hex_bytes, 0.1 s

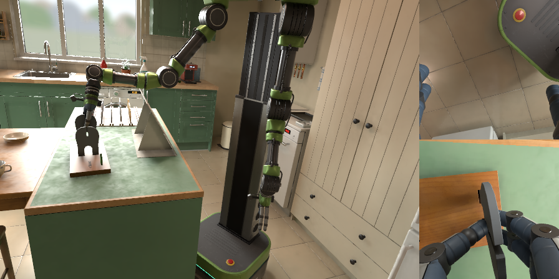R -549 418 1210, -25 97 5, -40 -15 90, 0, tips 0 -8 145, 12 9 147, -12 9 146. L 335 798 1101, -1 100 -10, 11 10 99, 126, tips 0 75 145, 12 -74 147, -12 -74 147. Base. Camera 1427, 3 34 94, 100 -9 0

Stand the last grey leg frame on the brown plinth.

7F97FA822800800800FFF800800800800800800800800800800800800800800800000800800800800800800800800800800800800
